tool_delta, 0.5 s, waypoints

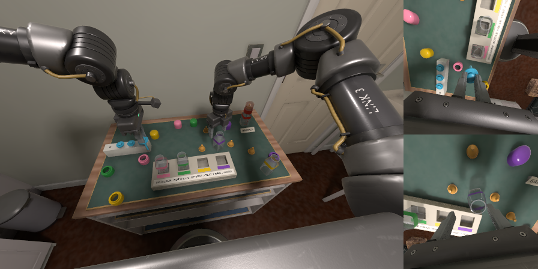R 77 485 450, -1 100 -1, 82 1 57, 72. L -223 379 324, -1 100 0, 13 1 -99, 18. Base. Camera 637, 0 75 67, 100 0 0

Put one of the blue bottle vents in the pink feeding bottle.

R498519503499500496500 L537521554499501500494 B500500500
